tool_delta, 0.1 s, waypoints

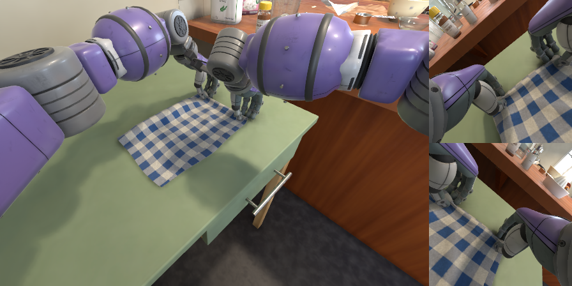R 76 335 434, -1 100 -2, 61 2 79, 11, tips 16 38 121, 21 64 123, 4 66 124, -12 65 122. L -26 334 536, -6 100 -5, -76 -7 -65, 11, tips 16 -37 122, 21 -61 124, 4 -65 124, -13 -64 122. Base. Head 6 46. Camera 1149, 0 72 70, 100 0 0

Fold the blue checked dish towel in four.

R500497503501500500498t500499501i500498500m500497500r500498500 L499501503498500500512t499509503i500496501m500500500r500498500 B500500500 E499500
